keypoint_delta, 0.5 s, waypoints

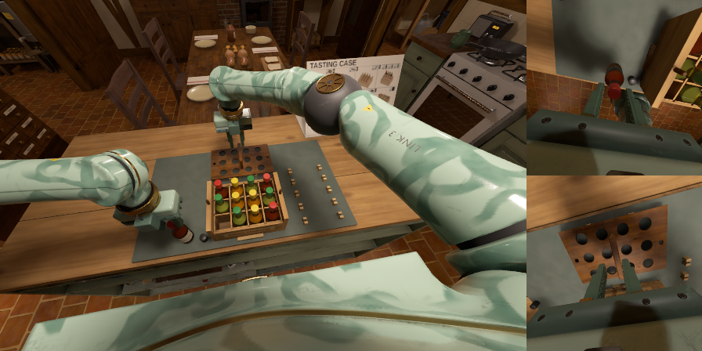R -93 443 452, 0 100 1, 99 0 16, 27. L -235 436 156, 0 100 -1, 99 0 16, 34. Base. Camera 572, 0 82 57, 100 0 0

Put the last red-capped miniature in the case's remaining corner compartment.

R500500500 L501506500466501495532501506 B500500500
